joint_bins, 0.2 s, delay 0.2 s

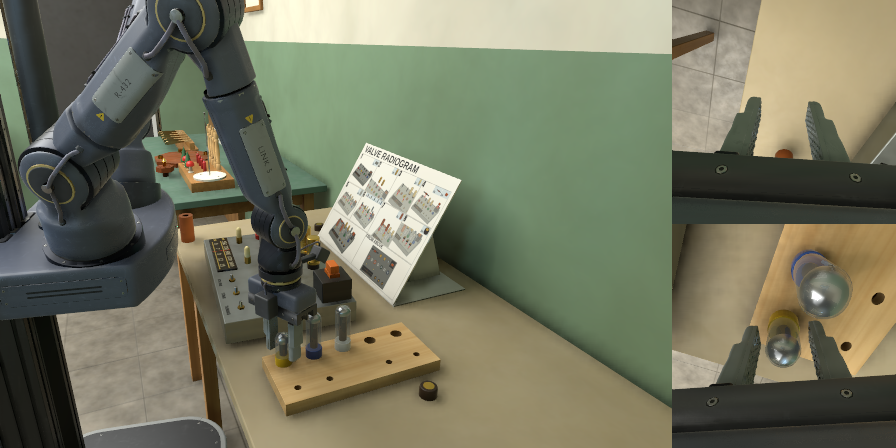R joints 18 41 -7 119 -48 19 -16, 365 -313 54, 0 0 -100, 62 -79 0, 42. L joints 35 20 0 114 -27 38 8, 342 421 162, 0 0 -100, 39 -92 0, 39. Torso joints 585. Base. Camera 292 -1012 538, 21 91 -35, 97 -22 1

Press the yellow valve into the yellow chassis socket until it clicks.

128 128 128 128 128 128 128 39 128 128 128 128 128 128 128 90 128 128 128 128
